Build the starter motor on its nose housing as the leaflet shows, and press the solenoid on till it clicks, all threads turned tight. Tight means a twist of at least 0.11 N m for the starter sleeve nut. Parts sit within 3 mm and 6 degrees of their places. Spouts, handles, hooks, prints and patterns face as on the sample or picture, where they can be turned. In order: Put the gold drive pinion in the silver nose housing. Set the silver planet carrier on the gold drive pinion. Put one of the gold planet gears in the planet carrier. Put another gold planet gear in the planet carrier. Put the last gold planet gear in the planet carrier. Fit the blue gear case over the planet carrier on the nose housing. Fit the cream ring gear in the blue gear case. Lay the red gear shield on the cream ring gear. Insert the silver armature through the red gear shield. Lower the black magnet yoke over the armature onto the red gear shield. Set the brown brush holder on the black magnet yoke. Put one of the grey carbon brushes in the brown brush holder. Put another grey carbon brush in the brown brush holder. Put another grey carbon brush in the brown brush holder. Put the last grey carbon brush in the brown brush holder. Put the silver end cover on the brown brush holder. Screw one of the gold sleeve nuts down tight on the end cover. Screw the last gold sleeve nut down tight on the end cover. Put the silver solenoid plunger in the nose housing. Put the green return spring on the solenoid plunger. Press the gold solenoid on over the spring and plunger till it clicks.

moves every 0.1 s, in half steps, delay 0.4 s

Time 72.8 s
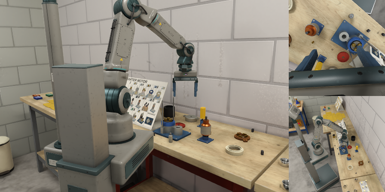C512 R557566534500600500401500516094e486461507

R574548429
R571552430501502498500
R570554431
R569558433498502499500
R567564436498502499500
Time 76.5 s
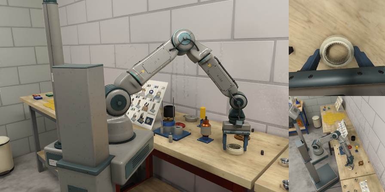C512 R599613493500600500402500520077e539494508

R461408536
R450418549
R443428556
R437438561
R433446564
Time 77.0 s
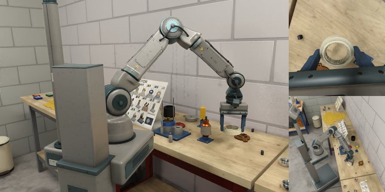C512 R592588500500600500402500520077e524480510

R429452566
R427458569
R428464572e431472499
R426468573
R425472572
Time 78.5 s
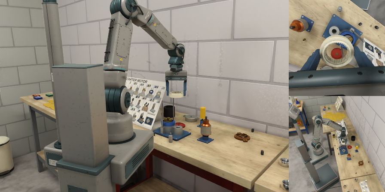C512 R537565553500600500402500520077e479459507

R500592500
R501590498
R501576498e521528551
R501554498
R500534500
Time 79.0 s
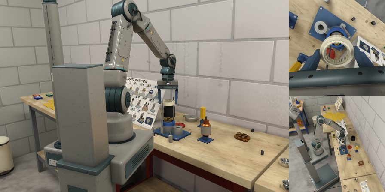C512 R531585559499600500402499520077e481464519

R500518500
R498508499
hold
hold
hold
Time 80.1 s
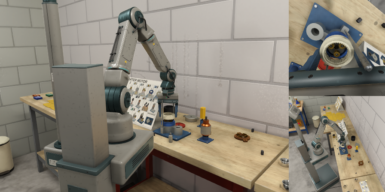C512 R531597559499600500402499520077e486470528

R498510499
R498510499
R500508500
R502508501
R500508500
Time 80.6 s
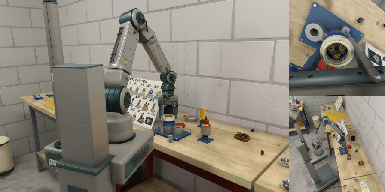C512 R531600559499600500402499520077e487471529

R500510500
R500508500
hold
hold
R500502500500500500510
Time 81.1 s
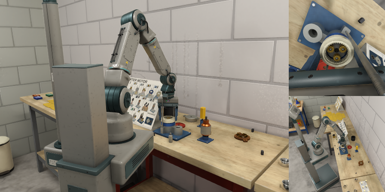C512 R531602559499600500402499520077e489472531

R500502500500500500507
R498502499
hold
hold
hold
R500488500500500500511
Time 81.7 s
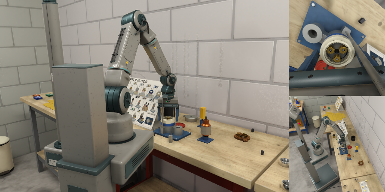C512 R531603559499600500402499520084e489472531

R500472500
R500446500
R503424499
R506406499
R512398496500504500500
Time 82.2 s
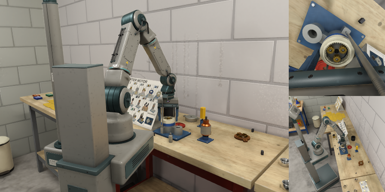C512 R531601559499600500402499520084e488471529

R530400491500512500500
R548410486500518500500
R562426486500526500500
R570444489500532500500
R567466497498536499500
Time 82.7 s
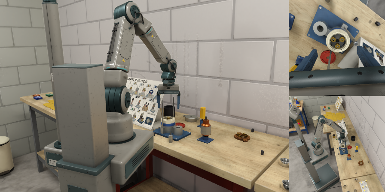C512 R533578558499600501403499522095e481462515

R558482507498538499500e516518537
R547498517500538500500
R535508523500536500500
R526518529500536500500
R518524538500538500500
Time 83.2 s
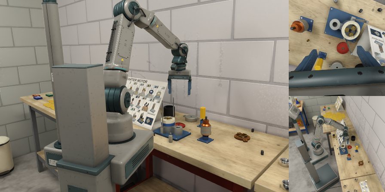C512 R550563556500600500414500551095e484463516

R506536548499538497500
R496548553499536497500
R484564559500534500500
R478576562500532500500
R476586556500526500500
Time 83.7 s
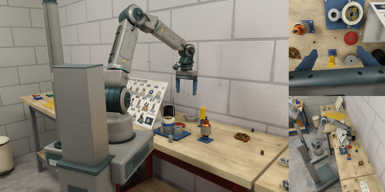C512 R557568565500600500437500577095e487470528

R476592547501520498500
R483596529503512499500e505548549
R489596517502506501500
R496584507
R499566502
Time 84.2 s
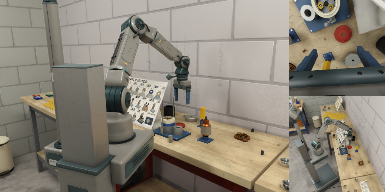C512 R552586579500600499457501591095e488481543

R499544497
R498526499
R500512500
hold
hold
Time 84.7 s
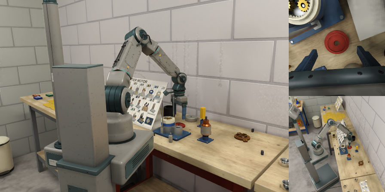C512 R550607582500600500462500592095e492492551

hold
R500504500
R500512500
R500524500
R500532500
R500532500
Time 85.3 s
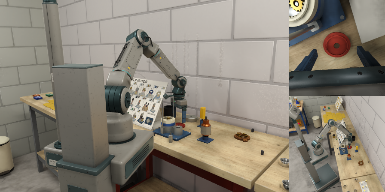C512 R550610582500600500461500592095e492492552

R500528500
R500520500
R500512500
hold
hold
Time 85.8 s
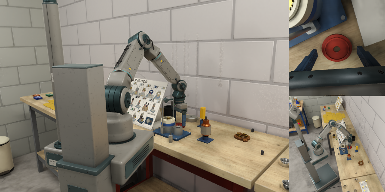C512 R550617582500600500461500592095e495496554

hold
R500500500500502500460
R500500500500502500460
R500500500500500500460
R500500500500500500490
R500492500500500500490
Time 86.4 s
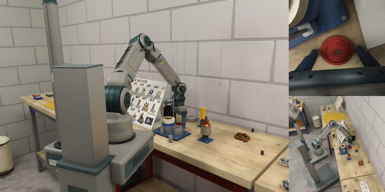C512 R550619582500600500462500592089e495497555

R500482500500500500490
R500460500
R500436500
R500412500
R500400500
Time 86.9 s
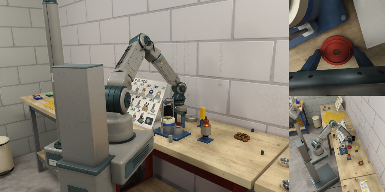C512 R550617582500600500462500593077e495496554

R500394500e466454468
R500392500
R500392500
R499392497
R496394492500502500500
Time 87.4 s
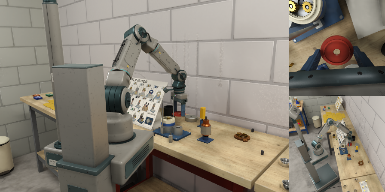C512 R550595582500600501462500593077e488485547

R490396486500506500500
R480400477500508500500
R470406465498512499500
R457422449498518499500
R445444434499522502500
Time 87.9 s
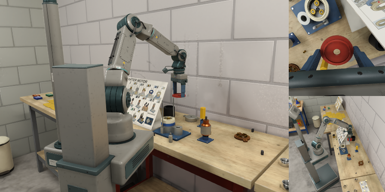C512 R549567581500600501464499593077e482474535

R443478428499524502500
R448516434500522500500
R459552450500516500500e484486463
R472582469499510502500
R486600486499506502500
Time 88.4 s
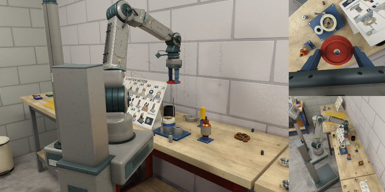C512 R537549566500600500480500598077e473461514

R496606495
R501604498
R501602498
R500590500
R500574500
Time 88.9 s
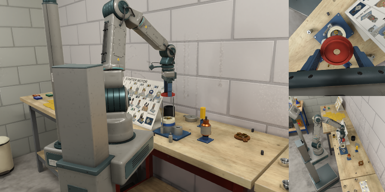C512 R530574559499600500489500599077e472462517

R500554500
R500534500
R498518499
hold
hold
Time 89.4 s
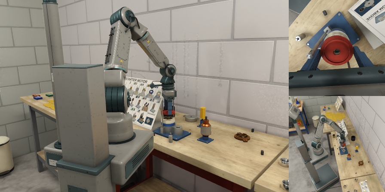C512 R531593559500600500489500599077e477470531

hold
R502500501
R502506501
R500510500
R501510498
R501510498
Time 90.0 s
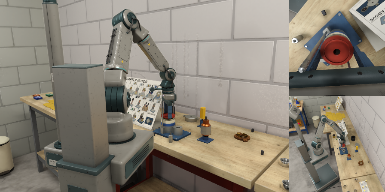C512 R531595559500600500489500599077e478471533

R500510500
R500508500
hold
hold
hold
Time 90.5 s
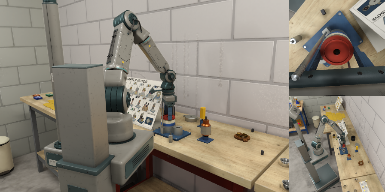C512 R531598559500600500489500599077e480473534

R500500500500500500510
R500500500500500500508
hold
hold
hold
hold
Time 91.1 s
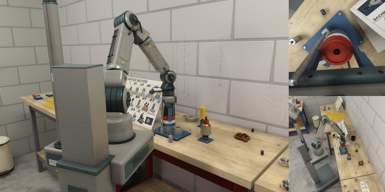C512 R531599559500600500489500599087e480473534

R500488500
R500472500
R500446500
R500422500
R500404500e465464445
R505396496
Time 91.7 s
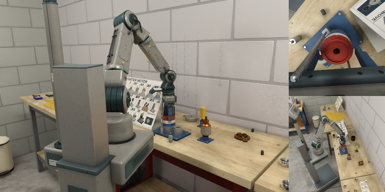C512 R531596559500600500489500599085e479471533

R517398490
R533406479
R553434464
R571466451
R583498445
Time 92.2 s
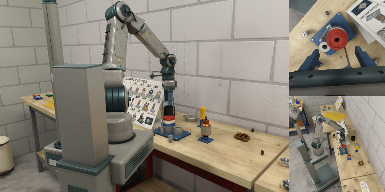C512 R533569557500600501489499599085e472463518

R588522444
R585538442
R583546445
R579550447
R574550451e563534532
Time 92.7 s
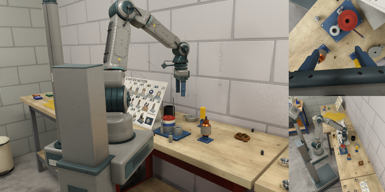C512 R551564545499600500489500599085e480463516

R561544456
R547534466
R532524478
R521514487
R508506496
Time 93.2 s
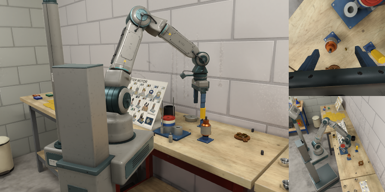C512 R572578531499600500489500599085e497471525

R501502498
hold
R500500500
R500500500500500500484
R500506500
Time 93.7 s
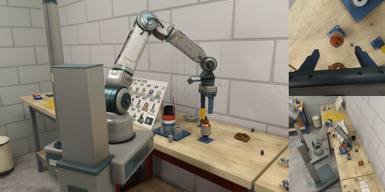C512 R575580529500600500489500599085e502474526

R500516500
R500530500
R500544500
R500558500
R500564500
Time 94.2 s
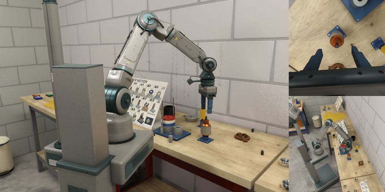C512 R575583529500600500489500599069e502475526

R500562500
R499552497
R500540500
R500532500
R500522500
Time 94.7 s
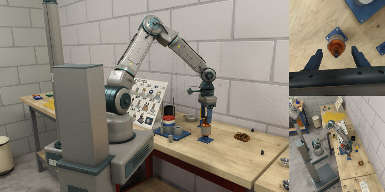C512 R575596529500600500489500599069e509480530

R498514499
hold
hold
hold
R500500500500500500460
